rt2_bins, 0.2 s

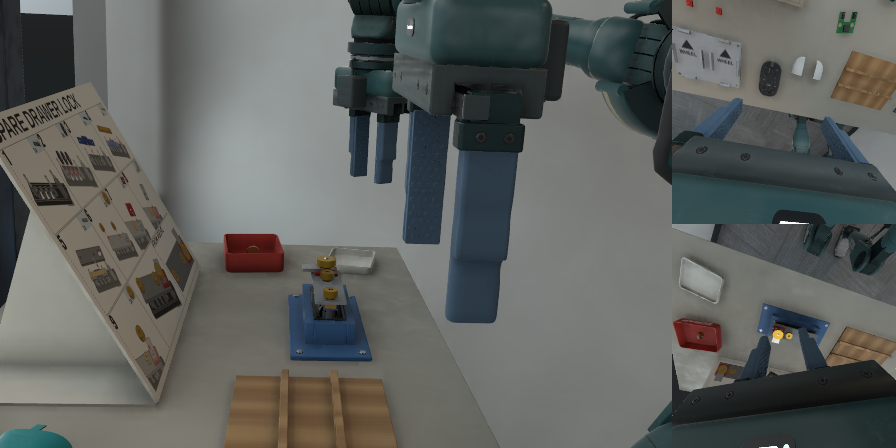R 407 -229 188, -1 1 -100, -50 87 1, 40. L 438 342 253, 0 0 -100, 0 -100 0, 110. Base. Camera 521 709 360, -8 -97 -25, -100 7 5

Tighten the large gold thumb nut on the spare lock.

1 128 128 128 128 128 128 162 128 128 128 128 128 128 0 128 128 128
